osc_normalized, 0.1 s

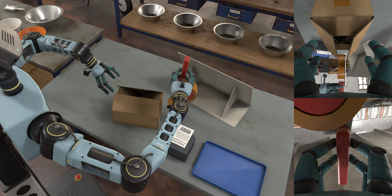R 667 -250 1111, 80 60 0, -60 80 6, 15, tips 19 -15 130, 19 16 130, -19 16 130, -19 -16 130. L 464 31 988, 37 -48 -80, 80 60 0, 96, tips 19 56 131, 19 -56 131, -19 -56 131, -19 55 131. Base. Camera 7 -766 1839, 44 52 -73, 75 -66 -1

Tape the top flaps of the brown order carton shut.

[0.000, 0.010, -0.090, 0.000, 0.000, 0.000, 0.99, 0.000, 0.000, 0.000, 0.000, 0.000, 0.000, 0.000, 0.000, 0.000, 0.000, 0.000, 0.000, 0.021, -0.039, -0.086, -0.023, -0.028, -0.006, -0.71, 0.000, 0.000, 0.000, 0.000, 0.000, 0.000, 0.000, 0.000, 0.000, 0.000, 0.000, 0.000, 0.000, 0.000, 0.000]
